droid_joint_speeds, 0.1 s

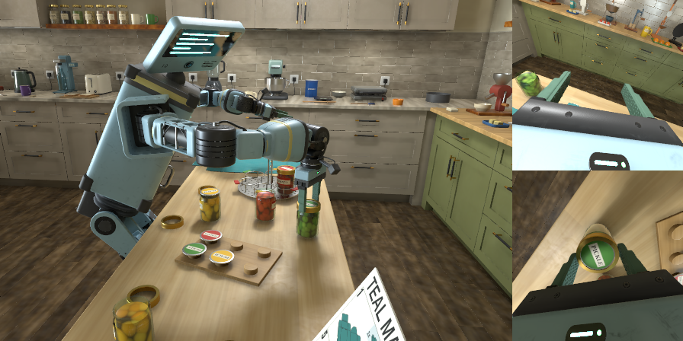R joints 121 62 -97 93 92 -87 75, 525 -397 104, 0 0 -100, -69 -72 0, 71. L joints 112 64 -87 129 15 -67 -98, 591 276 250, 96 1 -27, 1 -100 -1, 94. Torso joints 407. Base. Camera 238 -1381 553, 12 94 -32, 99 -12 1

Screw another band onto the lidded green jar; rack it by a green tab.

[-0.08, 0.00, 0.10, -0.01, -0.03, -0.05, 2.07, 0.47, 0.00, 0.00, 0.00, 0.00, 0.00, 0.00, 0.00, 0.15, 0.000, 0.000, 0.000, 0.00]
